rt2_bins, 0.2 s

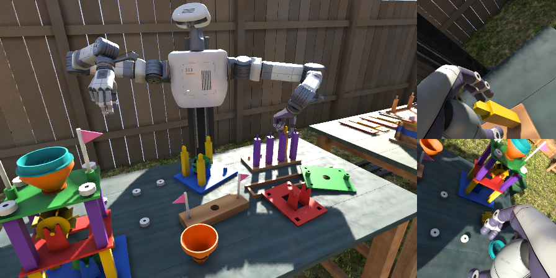R 480 -320 301, 0 0 -100, 100 0 0, 52, tips 15 13 124, 24 80 125, 6 80 125, -10 40 66, -21 39 60. L 331 379 110, 0 1 -100, 96 28 0, 43, tips 15 -18 125, 24 -76 126, 6 -76 125, -10 -40 66, -21 -39 59. Base. Camera 1325 -9 529, -92 3 -40, 5 100 -4

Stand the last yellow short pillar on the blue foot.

0 128 128 128 128 128 128 116 128 128 128 128 128 128 128 128 128 128 128 128 128 128 128 128 128 127 128 128 128 167 128 126 128 128 131 128 128 130 128 128 128 128 128 128 128 128 128 128
